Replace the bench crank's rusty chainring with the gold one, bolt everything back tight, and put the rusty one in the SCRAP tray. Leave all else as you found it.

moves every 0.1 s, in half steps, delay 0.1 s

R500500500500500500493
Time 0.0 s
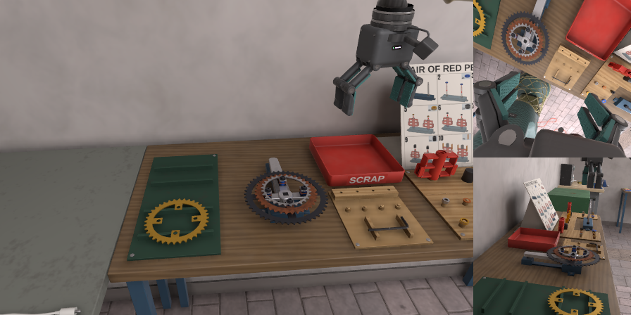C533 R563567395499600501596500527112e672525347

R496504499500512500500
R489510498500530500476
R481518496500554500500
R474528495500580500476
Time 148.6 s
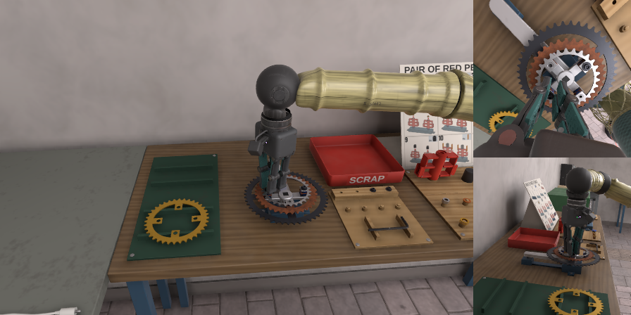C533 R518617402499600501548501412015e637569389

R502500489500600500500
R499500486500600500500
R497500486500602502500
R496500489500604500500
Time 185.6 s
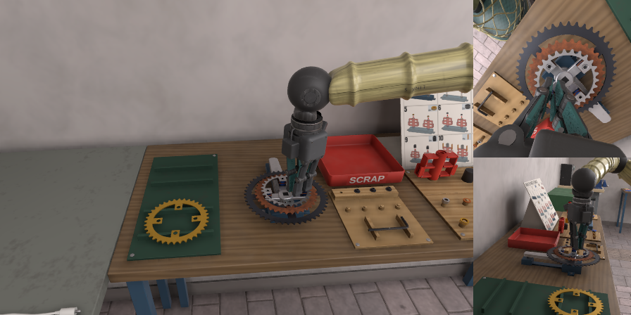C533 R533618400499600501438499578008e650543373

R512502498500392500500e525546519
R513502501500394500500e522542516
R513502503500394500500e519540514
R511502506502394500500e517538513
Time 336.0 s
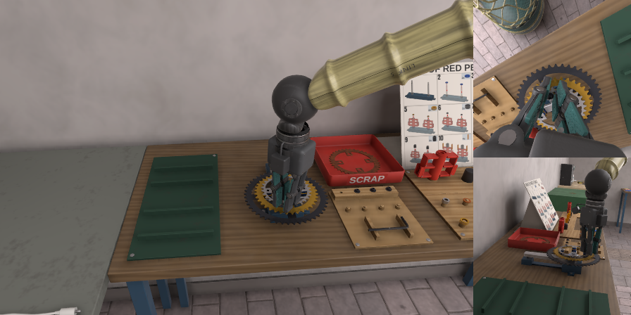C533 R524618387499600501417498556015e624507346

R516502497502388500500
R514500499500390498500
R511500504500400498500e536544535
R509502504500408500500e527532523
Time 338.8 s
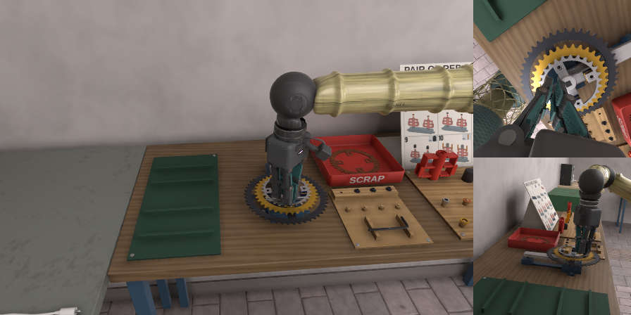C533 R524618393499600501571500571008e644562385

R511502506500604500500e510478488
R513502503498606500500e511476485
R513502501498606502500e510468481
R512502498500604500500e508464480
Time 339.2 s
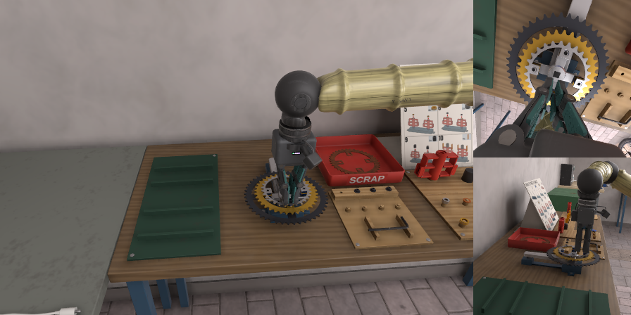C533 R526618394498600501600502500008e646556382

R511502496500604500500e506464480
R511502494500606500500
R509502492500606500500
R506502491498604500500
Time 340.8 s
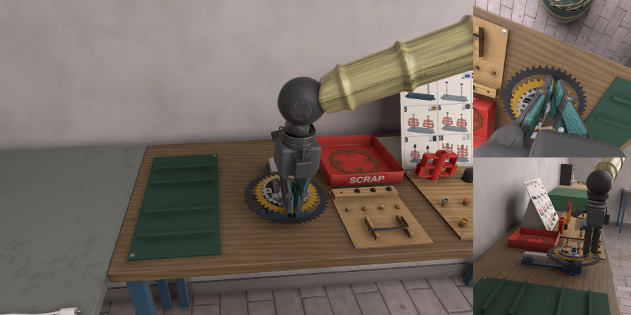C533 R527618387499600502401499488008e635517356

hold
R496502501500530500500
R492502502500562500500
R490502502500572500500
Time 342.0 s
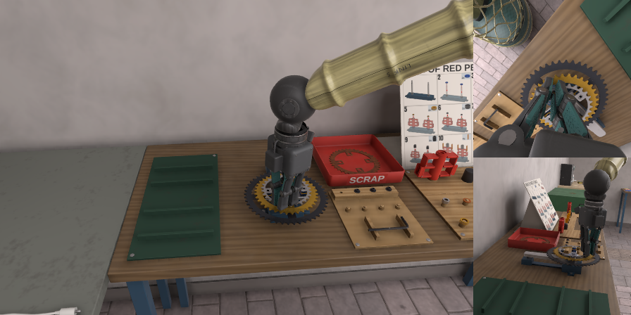C533 R523618388499600501446498584008e623506346

hold
R498500500500500500510
R498500500500500500506
hold
R500496498
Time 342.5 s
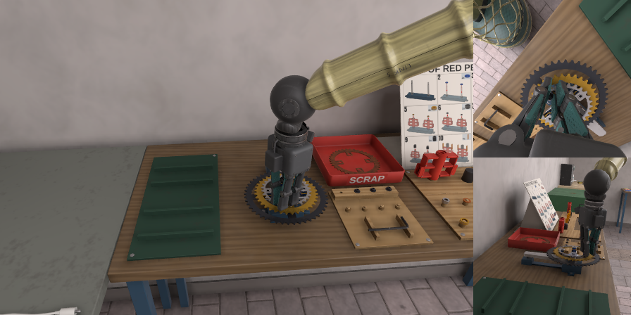C533 R523618388499600501446498584015e623506346

R500482498500496500500
R502468502500490500500
R511474506500472500500
R521492512500450500500
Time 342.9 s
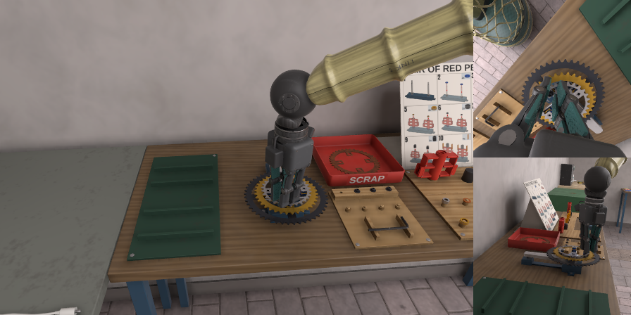C533 R523614388499600501443498582015e624506345

R533500520500426500500
R540502524500406498500
R542500526500396498500
R543500528500394500500
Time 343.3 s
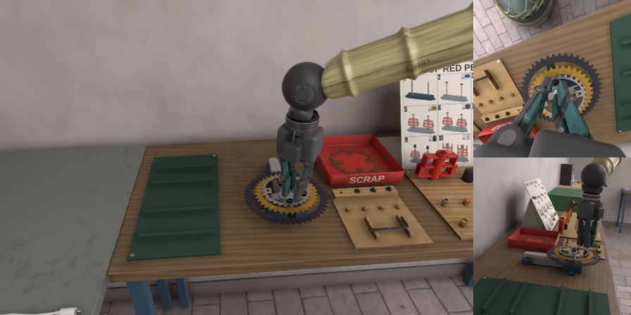C533 R530613392499600501409498542015e637515353

R542500526500396500500
R542500524500398500500
R540500524500398498500
R540502526502398498500
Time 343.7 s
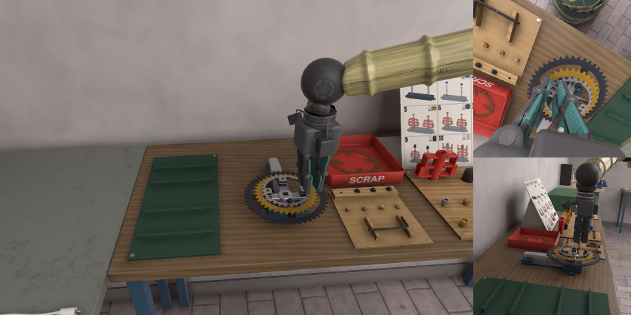C533 R539613398499600501406499466015e651529362

R540502526502400500500
R540500524500402500500
R538500523500402498500
R538500523500402498500
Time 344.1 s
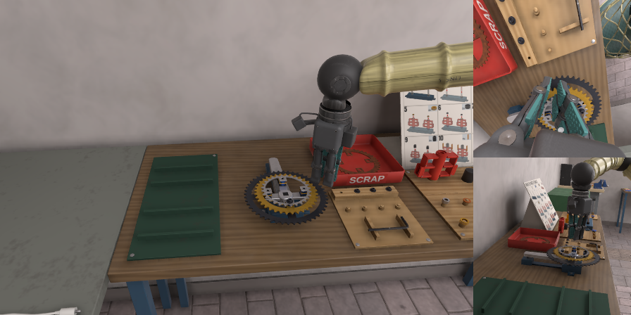C533 R549613404499600501456500410015e662540366

R538500525500402500500
R540500524500404500500
R540500524500402500500
R538498525500402498500
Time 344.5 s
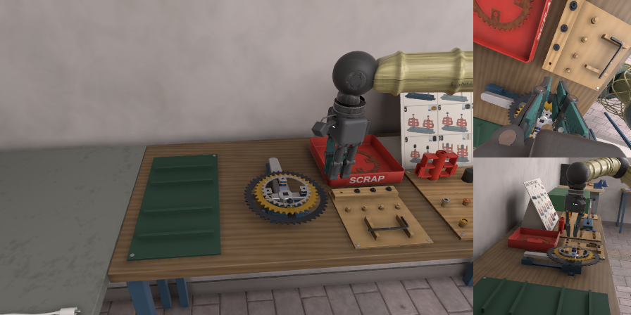C533 R557613409499600501527501404015e671550368

R538500525500404498500
R538500523500404500500
R538502523500406500500
R535500521502412500500
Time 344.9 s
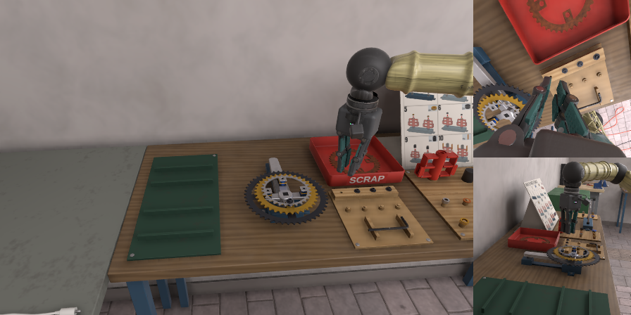C533 R566613415499600500585501447015e678558369

R531502520502418500500e523534501
R521516514500440500500
R514540507500468498500
R505554503500486498500
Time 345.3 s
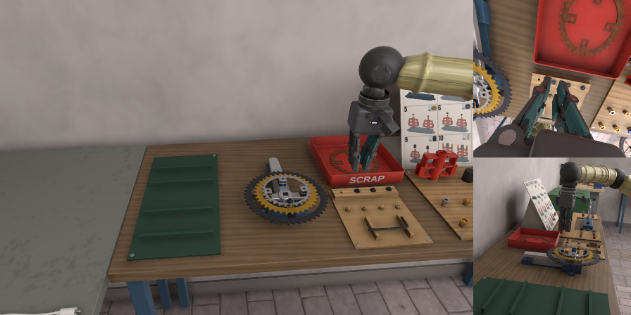C533 R573615419499600501600501502015e682565369

R500556500
R500540498
R500516498
R498502498
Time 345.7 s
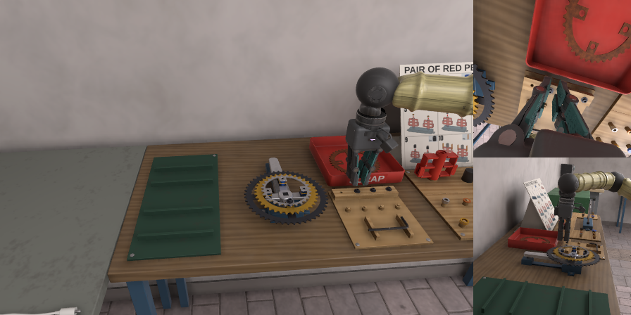C533 R574626420500600500600500508015e683569370

hold
hold
hold
R500510500
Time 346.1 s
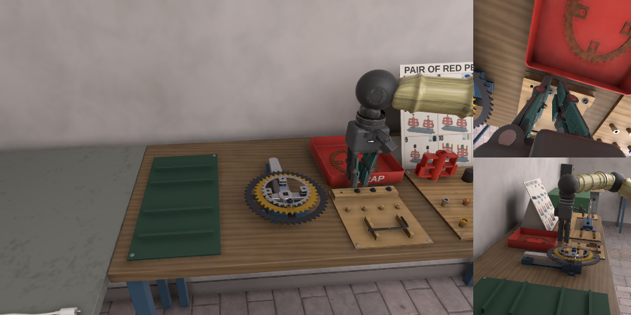C533 R574626419500600501600500508015e683569370

R500520500
R500524500
R500520500
hold
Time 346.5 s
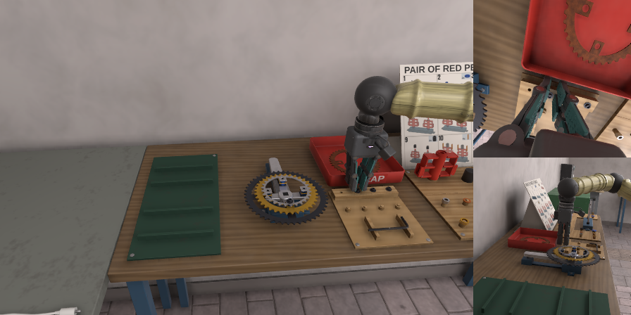C533 R574630420500600500600500508015e684571370

hold
R500500498500500500485
hold
hold
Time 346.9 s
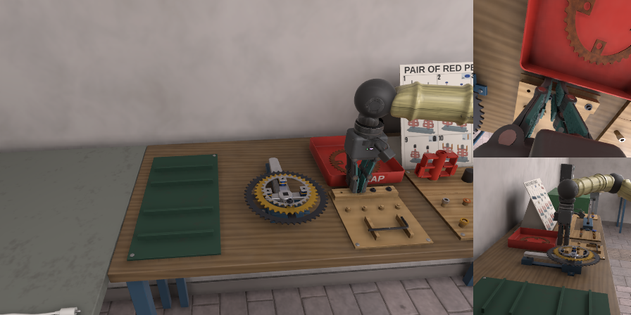C533 R574631419500600500600500508008e684571370

hold
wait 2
R498482500
R498464500
R500444498
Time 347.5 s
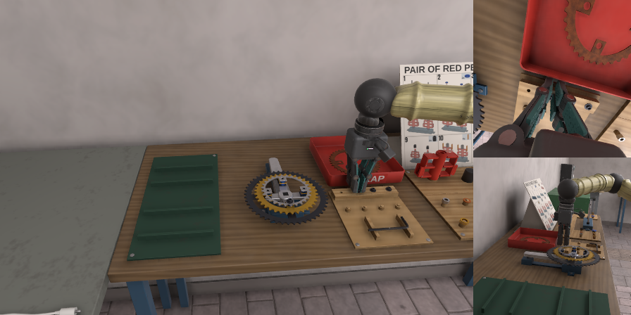C533 R574630420500600500600500508008e684571370

R500432498502498500500
R492432500
R481444498500494500500
R450466496500486500500
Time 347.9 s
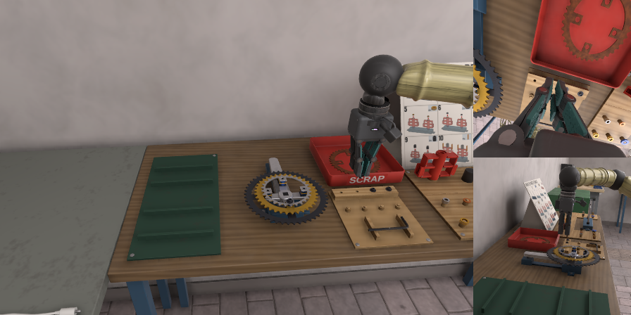C533 R573617419499600501600501509008e683565369

R421484492500478500500e437486532
R396496491500470500500e419488542
R387500489500466500500e411488541
R385500488502466500500e406488538
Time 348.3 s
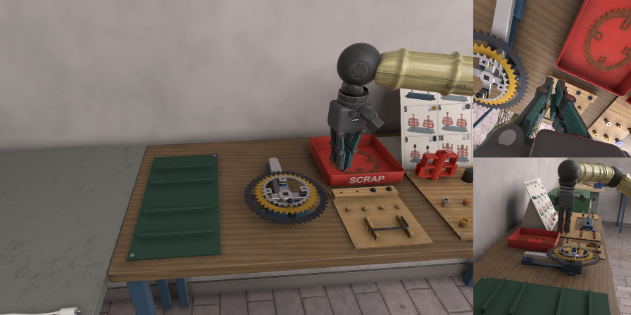C533 R558612418499600501597500525008e670562375

R385500490502468502500
R388498491500468502500
R400502491500470502500
R429508495500480502500
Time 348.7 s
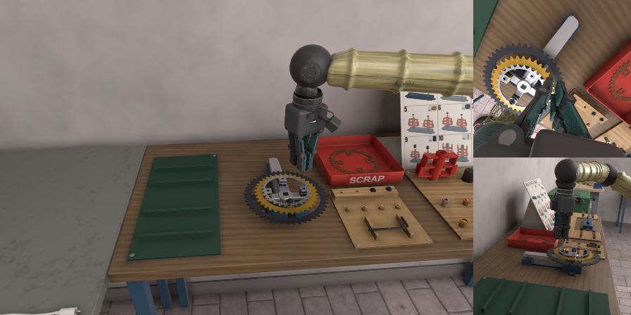C533 R533612416500600501588500548008e649559382

R462512496500490502500
R487510499500496502500
hold
hold
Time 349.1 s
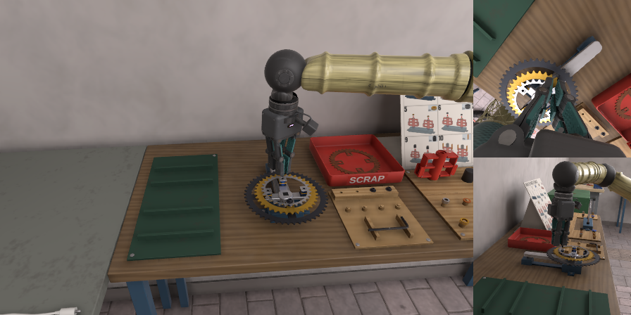C533 R522614415499600501582500557008e640560385

hold
hold
R500504500
R502508500
R502510500
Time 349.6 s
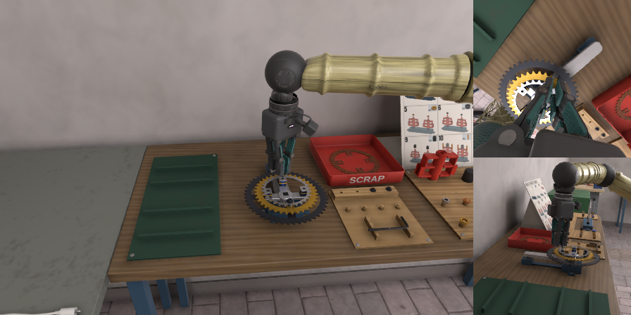C533 R522614415499600501582500557008e640560385

R500508500
R498508500
R498508498
R500506498
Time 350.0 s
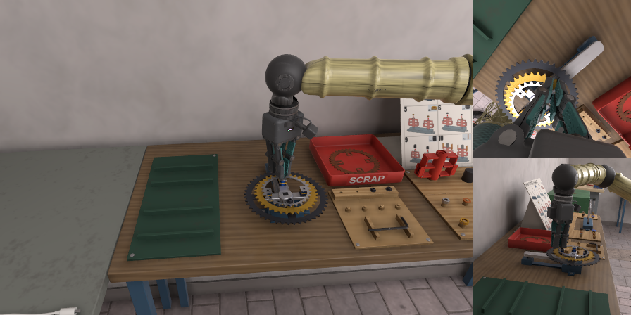C533 R523616415499600501582500557008e640561385

hold
hold
R505500503500544500500
R511502504498588500500
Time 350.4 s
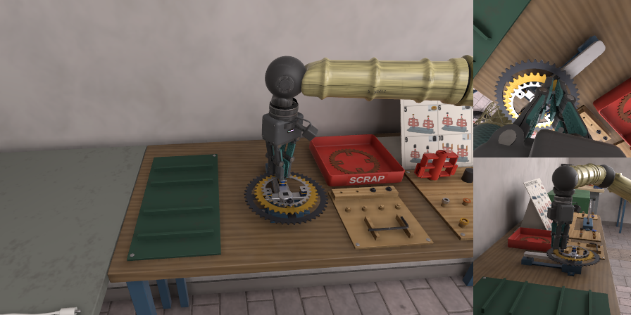C533 R523617415499600501584501554008e640561385

R513502503498604500500
R513502501500604498500
R512502498500604498500
R511502496500604500500
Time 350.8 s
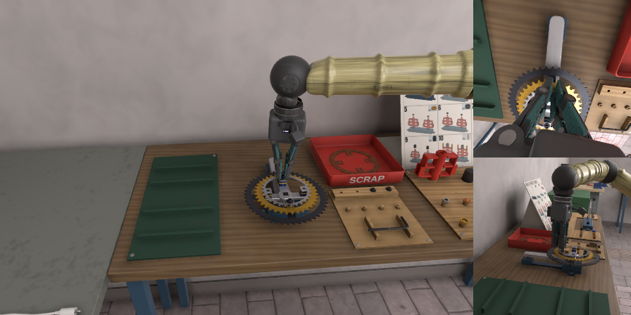C533 R525617416499600501598502479008e642555383

R511502494500606500500
R509502492498606500500
R506502491498606500500
R504502489500606498500
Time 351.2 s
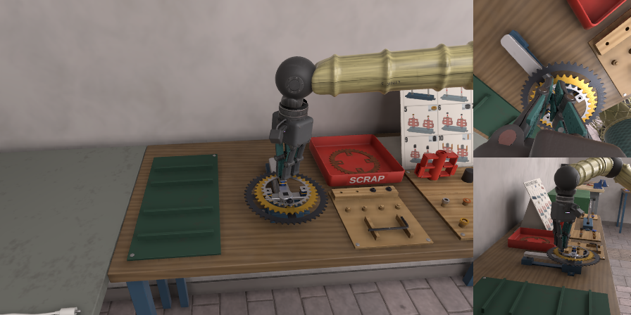C533 R528617414498600501553502415008e643548378

R501502487500604498500
R499502488498604500500
R498502488498606500500
R494502489500606500500
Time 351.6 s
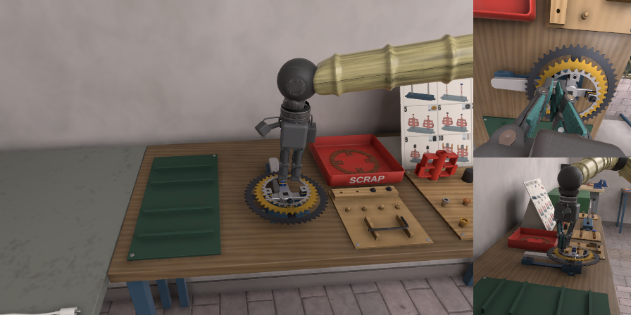C533 R528617411498600501477500403008e641539373

R492502490500606500500
R490502492498608500500
R489502494498610500500
R487502497500610500500
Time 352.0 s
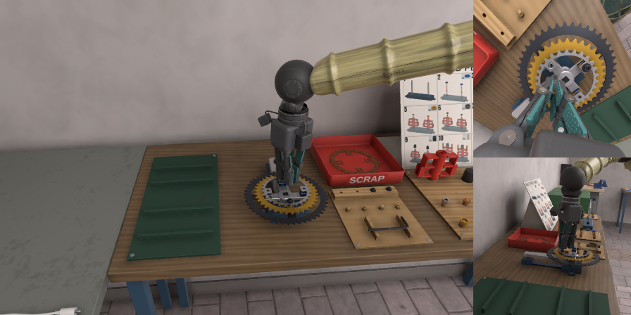C533 R526617409498600501414499450008e636529367

R485502499500612498500
R486502501500610498500
R487502505500610500500
R487502507500610500500
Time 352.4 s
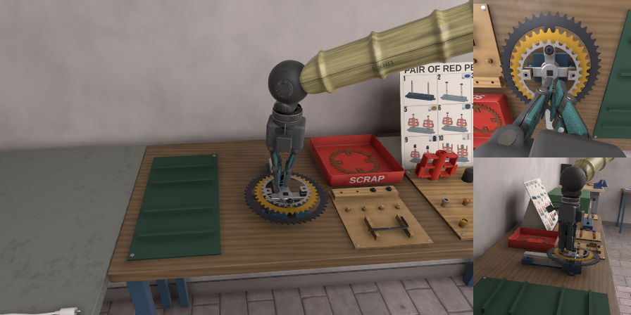C533 R523617408499600501405499530008e626518359

R490502510500612500500
R490502512500612500500
R494500511500594500500
R497500507502548498500
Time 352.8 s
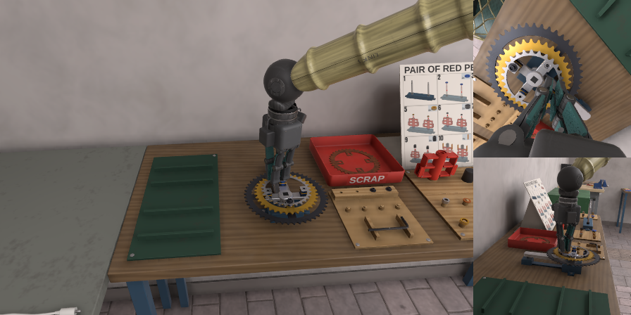C533 R521617410498600500458499591008e613509350

R500500502502514498500
hold
hold
R500500500500492500510
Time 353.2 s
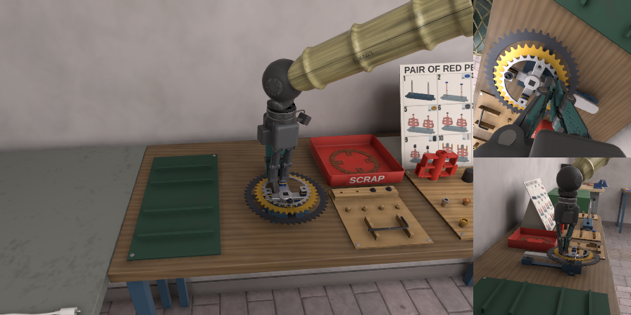C533 R521617411499600501471499596008e609507347

R502498498500482500507e527514521
R503498495500456500500e551530538
R505498493500430500500
R506498491500412500500
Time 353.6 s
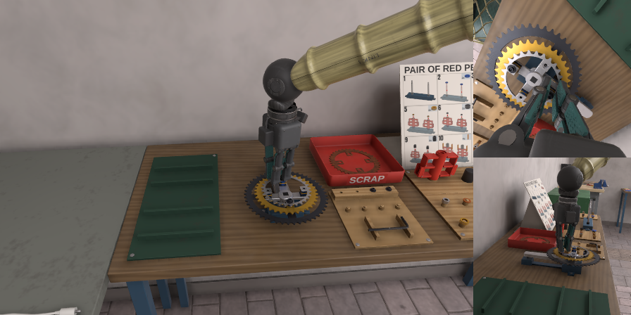C533 R521617410499600501449499586015e614510351

R508500490500398500500
R511502494500390502500
R514502497500388500500
R514500497502390500500
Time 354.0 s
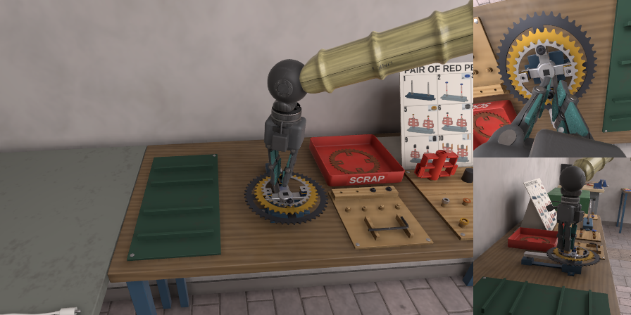C533 R524617409498600501403498525015e627519360

R512500499500400500500e539540529
R511500504500410500500e524526517
R509500506500406500500e523530520
R509500506500398500500
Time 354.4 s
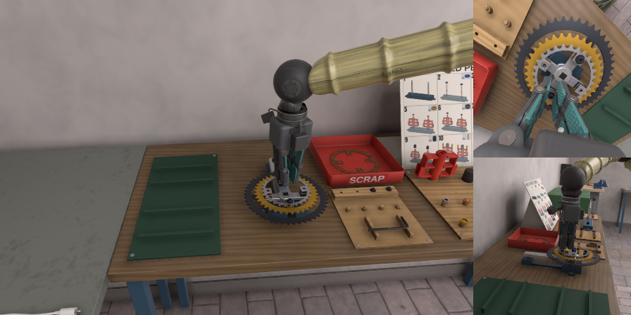C533 R526617409498600501412499453015e635528366

R510502510500394500500
R507502513500394500500
R502500512502396500500
R501500512502396500500
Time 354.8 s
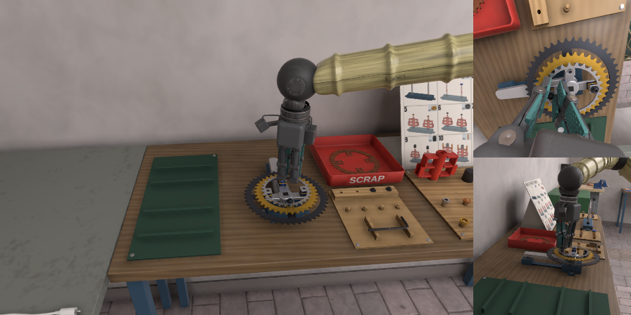C533 R528617411498600501472500404015e641538373

R498500511502396500500
R496502511500398500500
R492500512500396498500
R490500510502396498500
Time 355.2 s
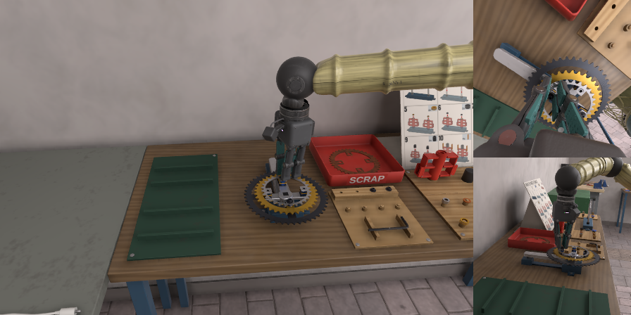C533 R528617414498600501548501412015e643547378

R490500508502396500500
R489500504500396500500
R489500504500396500500
R486500501500396500500
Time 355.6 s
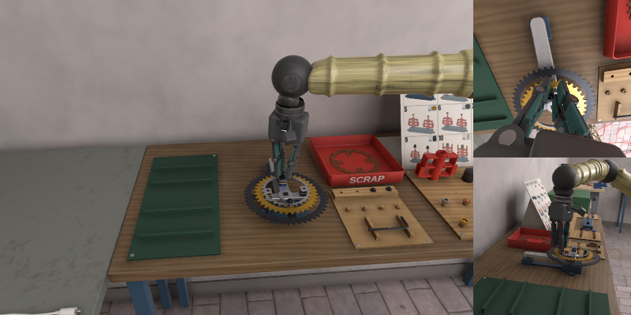C533 R526617416499600501596501472015e642555382

R485500499502396500500
R487500495502396500500
R488502492502394500500
R490500492500410500500
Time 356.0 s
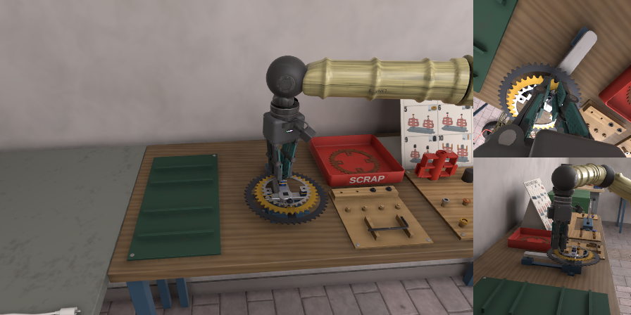C533 R523617415499600501587501548015e641561385

R495500495500450500500
R498500498500486500485
R500502500500504500500
R502502502500524500500
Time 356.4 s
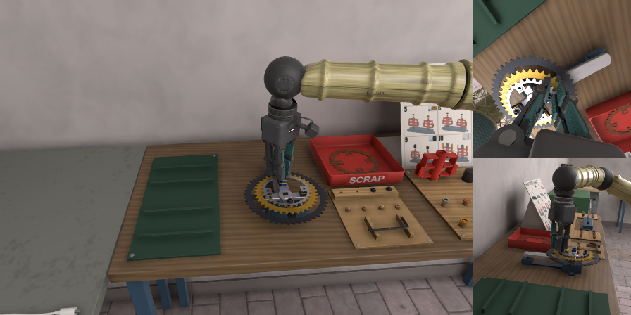C533 R522617414498600501568500574008e640564387

R507502505500562500500
R509502506500592500500
R511502506500604500500
R513502503498604500500
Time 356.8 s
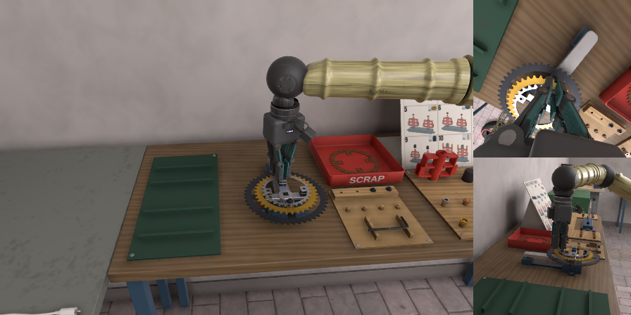C533 R524617415498600501595501531008e641561385

R512502499498604500500
R512502498500604498500
R511502496500604498500
R509502494500604500500
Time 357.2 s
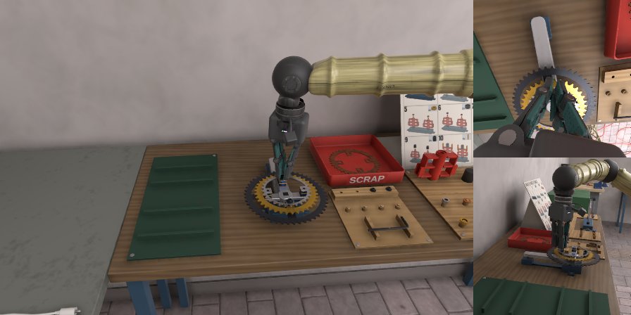C533 R526617415498600501589502454008e642554382

R509502492498604500500
R506502491498604500500
R504502489500604498500e496466482
R499502488500604498500e492466481
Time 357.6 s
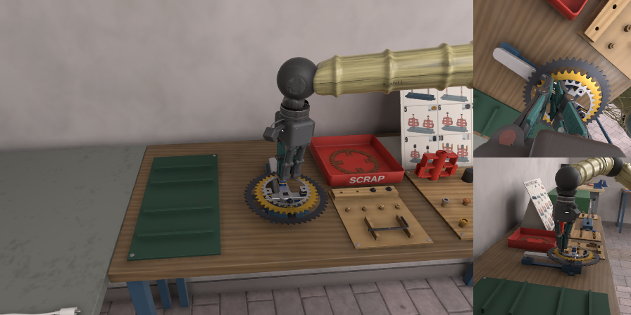C533 R528617413498600501531502405008e643547378

R498502488498604500500e489460478
R496502489498606500500e484456475
R494502489500606500500
R492502491500606500500
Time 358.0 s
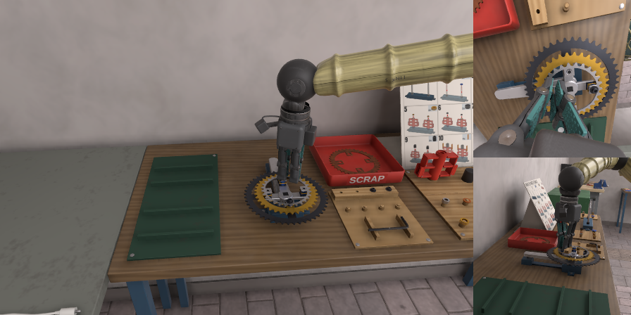C533 R528617410498600501454500411008e641538373

R488502492498608500500
R487502495498608500500
R485502497500610500500
R485502499500610500500
